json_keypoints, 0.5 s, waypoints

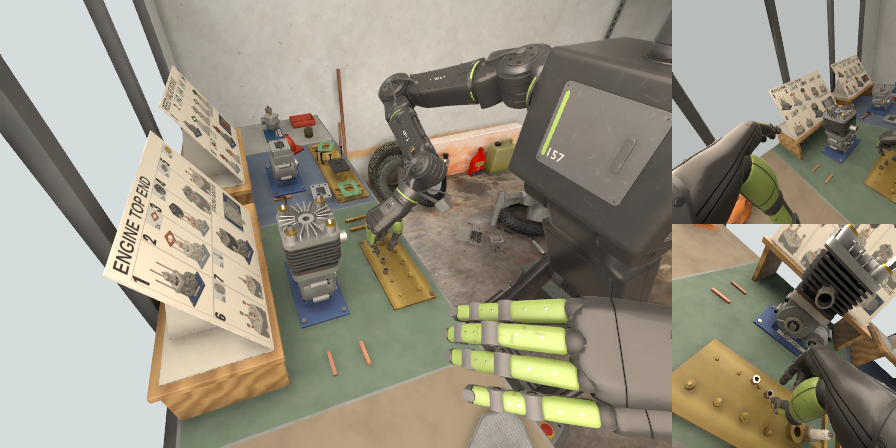R 351 -187 59, -1 1 -100, 100 2 -1, 10, tips 15 29 125, 15 65 125, 7 43 74, -10 40 66, -21 39 60. L 411 231 358, 4 -51 -86, -88 38 -27, 96, tips 8 30 114, 22 -117 119, 4 -118 124, -14 -119 117, -38 -123 85. Base. Camera 610 320 623, -20 -73 -65, -95 30 -4
{"right": {"points": [352.0, -187.3, 178.7, 335.6, -186.9, 58.8, 365.7, -186.2, 58.5], "thumb": [14.9, 28.9, 124.6], "index": [15.1, 64.9, 125.1], "middle": [6.7, 43.0, 73.8], "ring": [-9.9, 40.2, 66.1], "little": [-21.3, 38.6, 59.9]}, "left": {"points": [405.9, 291.3, 461.8, 359.4, 252.7, 343.0, 462.0, 208.3, 373.9], "thumb": [7.5, 29.9, 113.7], "index": [22.4, -117.0, 119.2], "middle": [4.2, -118.5, 123.6], "ring": [-13.7, -119.5, 116.7], "little": [-37.8, -123.2, 84.9]}, "base": [0.0, 0.0, 0.000]}

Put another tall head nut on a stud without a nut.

{"right": {"points": [350.6, -186.1, 143.5, 334.7, -186.5, 23.6, 364.7, -184.5, 23.3], "thumb": [15.0, 29.0, 124.7], "index": [15.3, 65.2, 125.2], "middle": [6.6, 43.2, 73.1], "ring": [-9.9, 40.3, 66.2], "little": [-21.1, 38.6, 60.0]}, "left": {"points": [406.0, 291.5, 461.6, 359.5, 252.8, 342.8, 462.1, 208.4, 373.8], "thumb": [8.0, 29.7, 114.1], "index": [22.2, -117.4, 118.9], "ring": [-13.7, -119.9, 117.0], "little": [-37.5, -123.8, 85.0]}, "base": [0.0, -0.1, 0.000]}
